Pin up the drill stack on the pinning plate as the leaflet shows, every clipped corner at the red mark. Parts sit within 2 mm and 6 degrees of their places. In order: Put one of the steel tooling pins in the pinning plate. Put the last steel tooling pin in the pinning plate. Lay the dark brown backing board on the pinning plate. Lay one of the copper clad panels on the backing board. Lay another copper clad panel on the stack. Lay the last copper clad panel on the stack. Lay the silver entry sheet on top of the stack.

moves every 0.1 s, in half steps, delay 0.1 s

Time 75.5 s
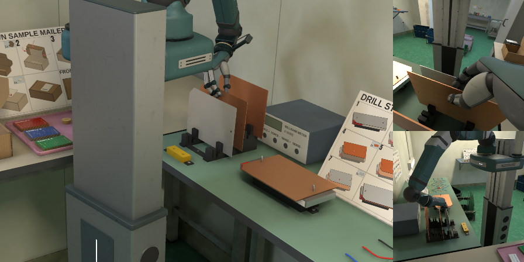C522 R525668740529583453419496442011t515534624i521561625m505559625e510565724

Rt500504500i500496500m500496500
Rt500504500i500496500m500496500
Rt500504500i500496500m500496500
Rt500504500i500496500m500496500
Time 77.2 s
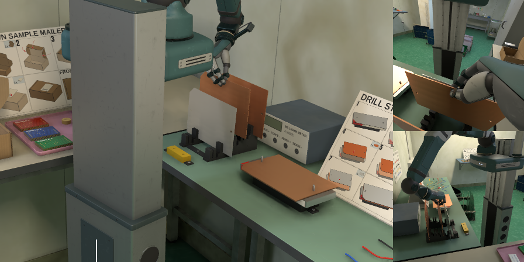C522 R526657740529584454418496442000t515543624i522553625m504554625e510554722

R540448420530508499500
R542472410534508498500
R540486409535508497500
R539492410536508494500
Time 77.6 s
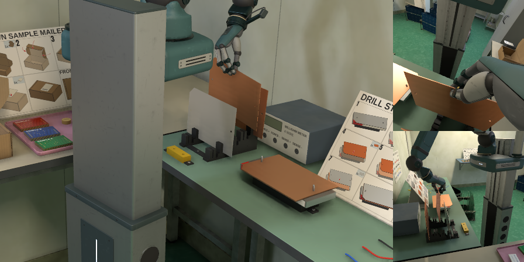C522 R533646725528592471416508446000t515543624i522553625m504554625e515528708

R536496410536506491500
R536500410533506488500
R535504412533508485500
R532508414530508482500
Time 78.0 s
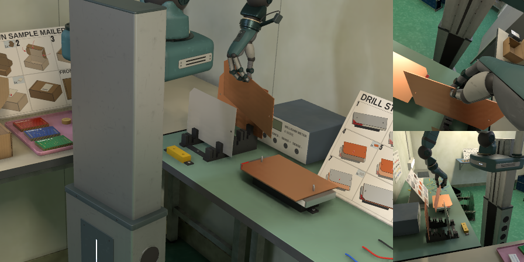C522 R542645707533594495415527455000t515543624i522553625m504554625e519513690

R532512417529508478500
R533516419526508475500
R533524419523512472500
R533532422520514472500
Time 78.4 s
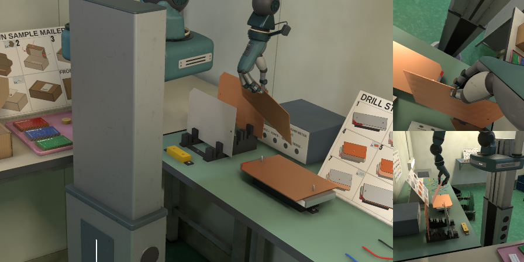C522 R550648689547587513418548468000t515543624i522553625m504554625e523506675

R534544423516518471500
R533554424512520472500t505528486m501489494
R530564430512522472500
R526570437511522471500
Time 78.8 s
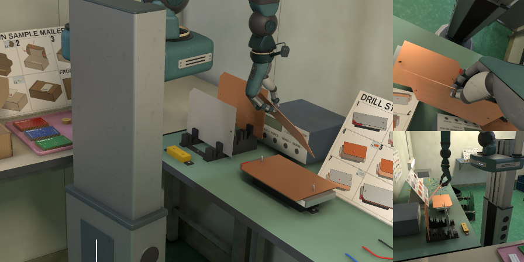C522 R558656672565574516427567485000t515542624i522552625m505554625e534511667

R518570447509518469500
R508566456509516466500
R499558465509512463500
R494550470509510463500
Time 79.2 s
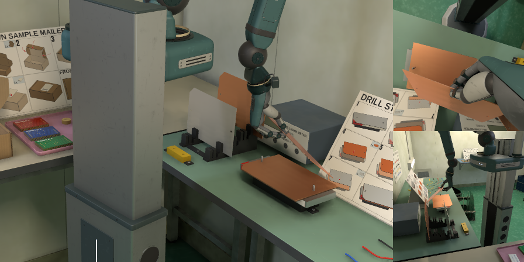C522 R563670661582556511443582500000t516542624i522552625m506554626e552530664

R486540474508508465500
R482534476508508465500
R475532474507508463500
R468534472506508466500
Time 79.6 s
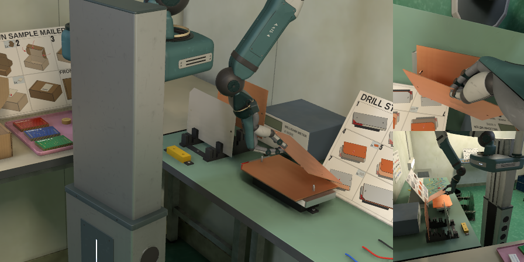C522 R561678655594533508466594508000t516542624i522552625m506554625e563555661

R467534479503506480500
R472530488t505529485i497484491m499488493
R485520495
R494508500
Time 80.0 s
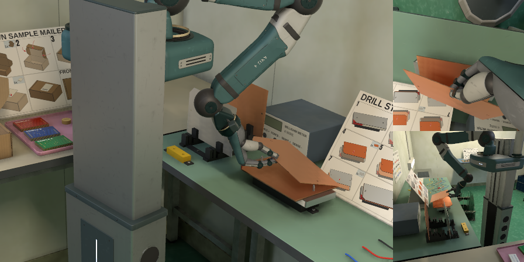C522 R556683651598518505481598512000t516542624i523552624m506554625e566577658

hold
hold
R500504500501500504500t505523490i496489495m499490495
R499506501498500510500t504516493i496493497m499492496
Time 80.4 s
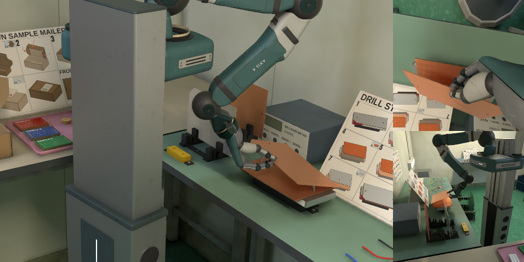C522 R555684650598518505481598512000t516542624i524552624m505555625e566579658

R499512501497500520500t504512495i497495498m500494497
R499518501495500527500t504509497i499496499m500495498
R500520500496500531500t504507498i500498499m500496498
R499520501495498532500t503505498i500498499
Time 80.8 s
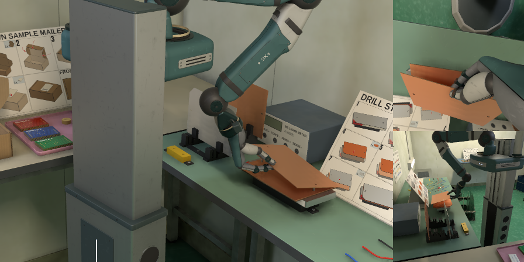C522 R554688650594533504467594509000t516542624i521553625m504555626e566572658

R499518501495498532500t502504499i500499500
R500518503495498532500m501496498
R501514501497500525500t502503499i500499500
R501508501498500516500
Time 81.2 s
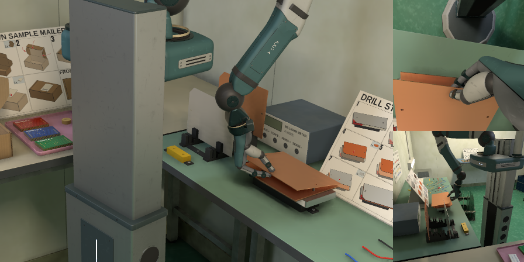C522 R554693650584554503446584505000t515541624i521554625m504556626e565562657

Rt501502499
Ri500498499
R499500501m500497499
hold
